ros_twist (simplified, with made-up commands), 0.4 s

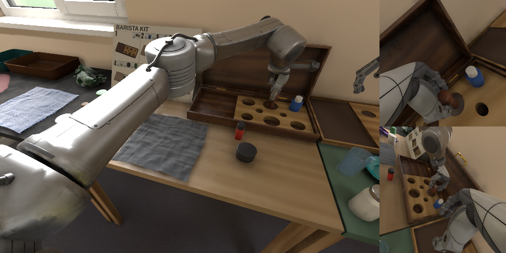R 659 -329 194, 0 0 -100, 73 68 0, 52, tips 13 16 134, 26 84 135, 7 85 136, -11 43 71. L 793 -120 79, 0 0 -100, -98 20 1, 31, tips 15 -26 134, 26 -74 136, 6 -74 135, -11 -46 60. Base. Head 17 41. Camera 136 22 431, 71 22 -66, 29 -96 0

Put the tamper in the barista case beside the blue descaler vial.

right_twist: {linear: {x: 0.000, y: 0.000, z: 0.000}, angular: {x: 0.00, y: 0.00, z: 0.00}}
right_gripper: {position: 0.052}
right_thumb: {thumb_x: 0.000, thumb_y: 0.000, thumb_z: 0.000}
right_index: {index_x: 0.000, index_y: 0.000, index_z: 0.000}
right_middle: {middle_x: 0.000, middle_y: 0.000, middle_z: 0.000}
right_ring: {ring_x: 0.000, ring_y: 0.000, ring_z: 0.000}
left_twist: {linear: {x: 0.000, y: 0.000, z: 0.000}, angular: {x: 0.00, y: 0.00, z: 0.00}}
left_gripper: {position: 0.038}
left_thumb: {thumb_x: -0.003, thumb_y: 0.011, thumb_z: 0.000}
left_index: {index_x: 0.001, index_y: -0.011, index_z: 0.001}
left_middle: {middle_x: 0.000, middle_y: -0.012, middle_z: 0.001}
left_ring: {ring_x: 0.000, ring_y: 0.000, ring_z: 0.000}
cmd_vel: {linear: {x: 0.000, y: 0.000}, angular: {z: 0.000}}
head: {pan: 0.00, tilt: 0.00}
